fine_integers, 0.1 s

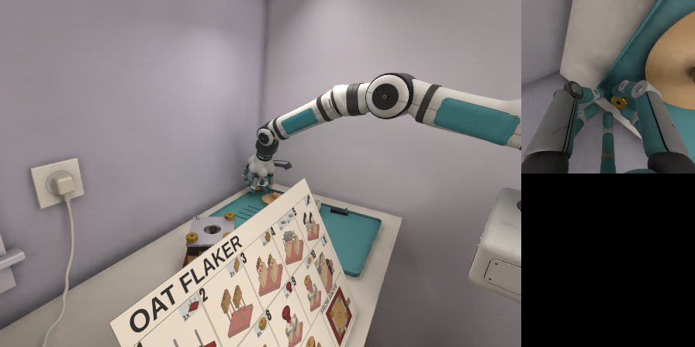R 878 -50 813, 38 -19 -91, 18 98 -13, 35, tips 0 -25 146, 25 -11 146, 15 25 146, -14 19 145, -23 -7 145. Base. Camera 166 722 1259, 62 -70 -36, -73 -68 4
87758,-4973,81321,2050,27218,-2280,3534,0,-2474,14564,2501,-1068,14583,1510,2503,14574,-1369,1854,14515,-2284,-727,14494,0,0,0

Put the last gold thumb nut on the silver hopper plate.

87577,-4974,81343,2050,27227,-2284,2918,0,-2377,14528,2083,-735,14403,1419,1882,14438,-1169,1616,14481,-2108,-644,14435,1,-1,1
